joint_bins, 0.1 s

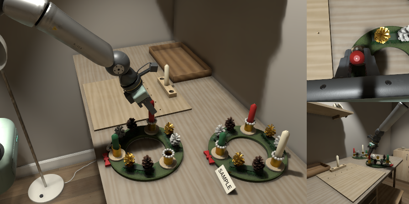R joints 6 25 2 108 4 19 -7, 626 -33 1004, 48 0 -88, 0 -100 0, 20. Torso joints 539. Camera 387 -767 1572, 26 78 -57, 94 -33 -1

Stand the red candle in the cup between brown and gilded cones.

128 130 128 129 128 125 128 35 128
